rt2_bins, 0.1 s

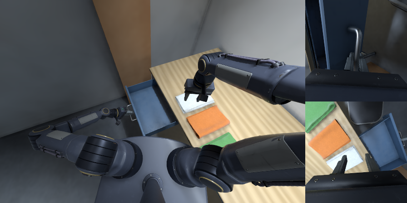R 355 -158 1061, 0 0 -100, 0 100 0, 50. L 404 218 690, 36 -68 -64, -31 56 -77, 12. Base. Head 6 60. Camera 38 8 1555, 49 5 -87, 10 -100 0

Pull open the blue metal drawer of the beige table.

0 128 128 128 128 128 128 138 127 129 128 128 128 128 255 128 128 128 128 128
